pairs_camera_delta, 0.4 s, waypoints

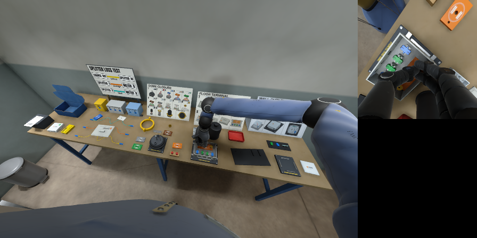R 160 183 890, 1 68 74, -45 -65 61, 0, tips 0 -6 175, 15 2 175, -15 3 176. Base. Camera 850, 0 -67 -74

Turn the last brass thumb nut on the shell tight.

position x=-4 y=+4 z=+4 rotation rx=+0.5 ry=+22.3 rz=+24.5 grip=+1 thumb thumb_x=+0 thumb_y=+24 thumb_z=-13 index index_x=+0 index_y=-15 index_z=-7 middle middle_x=+0 middle_y=-15 middle_z=-7 | base forward=+0 left=+0 turn_left=+0.0
